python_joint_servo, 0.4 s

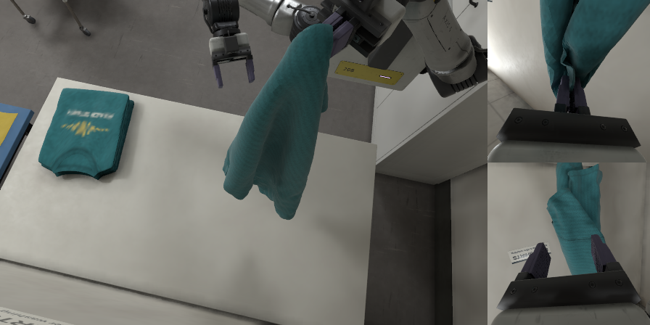R joints 84 110 -49 134 111 -48 7, 347 -400 483, 82 39 -42, -43 90 0, 70. L joints 128 -22 -46 42 45 -63 37, 500 -255 818, 82 -57 -9, 57 82 -1, 4. Torso joints 305. Base. Camera 794 -305 1138, -34 -4 -94, -21 98 3
right.servo_j([1.465, 1.913, -0.853, 2.341, 1.935, -0.840, 0.121])
right.gripper.move(0.070)
left.servo_j([2.238, -0.385, -0.809, 0.734, 0.778, -1.107, 0.645])
left.gripper.move(0.004)
torso.move(0.305)
base.move(0.000, 0.000, 0.000)

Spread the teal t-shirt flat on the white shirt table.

right.servo_j([1.369, 1.509, -0.472, 2.429, 1.527, -1.371, 0.771])
left.servo_j([2.239, -0.385, -0.809, 0.733, 0.777, -1.106, 0.645])
left.gripper.move(0.000)
